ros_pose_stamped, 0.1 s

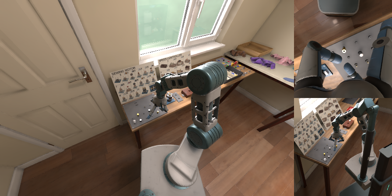R 469 61 818, 0 -1 -100, 69 73 0, 14, tips 0 -17 127, 124 0 138, 0 16 127, -124 0 139. Base. Head -1 50. Camera 17 162 1496, 64 -1 -77, -1 -100 0
pose: {position: {x: 0.4693, y: 0.0612, z: 0.8179}, orientation: {x: 0.369, y: 0.929, z: -0.002, w: 0.001}}
gripper: {position: 0.0140}
thumb: {thumb_x: 0.0000, thumb_y: -0.0167, thumb_z: 0.1274}
index: {index_x: 0.1241, index_y: 0.0000, index_z: 0.1381}
middle: {middle_x: 0.0000, middle_y: 0.0163, middle_z: 0.1271}
ring: {ring_x: -0.1236, ring_y: 0.0000, ring_z: 0.1385}
base: {forward: 0.0000, left: 0.0000, turn_left: 0.000}
head: {pan: -0.011, tilt: 0.874}

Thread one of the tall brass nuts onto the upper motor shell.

pose: {position: {x: 0.4646, y: 0.0644, z: 0.8074}, orientation: {x: 0.366, y: 0.931, z: -0.003, w: -0.001}}
gripper: {position: 0.0144}
index: {index_x: 0.1242, index_y: 0.0000, index_z: 0.1383}
middle: {middle_x: 0.0000, middle_y: 0.0164, middle_z: 0.1270}
ring: {ring_x: -0.1236, ring_y: 0.0000, ring_z: 0.1380}
base: {forward: 0.0001, left: 0.0000, turn_left: 0.000}
